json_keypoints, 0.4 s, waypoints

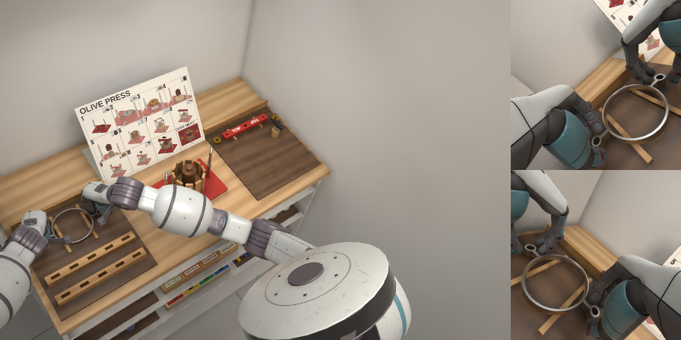R 761 83 42, 5 2 -100, 96 26 5, 27, tips 22 34 153, 34 82 154, 9 82 154. L 759 268 43, 5 -1 -100, -96 26 -6, 26, tips 21 -35 153, 33 -81 155, 9 -81 154. Base. Camera -51 316 1430, 39 -45 -80, -60 -79 15
{"right": {"points": [755.1, 81.1, 161.9, 738.4, 76.7, 40.9, 783.7, 89.1, 43.3], "thumb": [21.6, 34.4, 152.8], "index": [33.6, 81.9, 154.5], "middle": [9.1, 81.8, 154.2]}, "left": {"points": [752.1, 268.7, 162.5, 736.6, 273.6, 41.4, 780.8, 261.5, 43.9], "thumb": [21.3, -34.7, 153.3], "index": [33.3, -80.5, 154.7], "middle": [9.0, -81.3, 154.4]}, "base": [0.0, 0.0, 0.000]}

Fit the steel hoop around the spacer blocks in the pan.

{"right": {"points": [755.3, 82.3, 154.4, 743.8, 78.5, 33.7, 778.5, 87.7, 35.4], "thumb": [21.7, 38.7, 152.8], "index": [33.6, 74.0, 154.5], "middle": [9.1, 73.7, 154.3]}, "left": {"points": [751.8, 268.5, 154.5, 743.2, 272.0, 33.8, 774.6, 263.4, 35.7], "thumb": [21.4, -41.3, 153.3], "index": [33.3, -72.4, 154.8], "middle": [9.0, -73.2, 154.4]}, "base": [0.1, 0.4, 0.000]}
